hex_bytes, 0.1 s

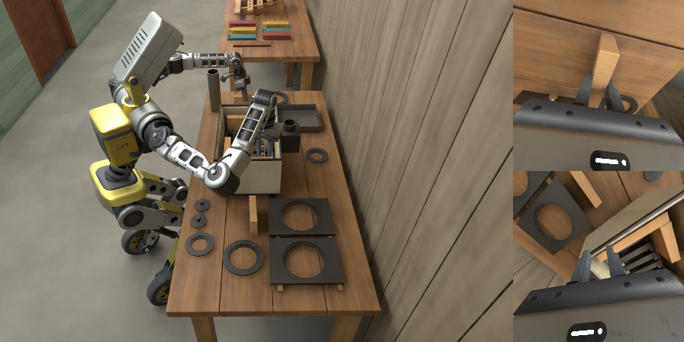R 22 814 983, -1 100 0, -92 -1 38, 29. L -61 990 1632, 21 98 0, 2 0 100, 25. Base. Camera 1065, 0 68 73, 100 1 0

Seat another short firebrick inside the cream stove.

800800800800800800BD27EB7DA7817FE80182CFFF800800800
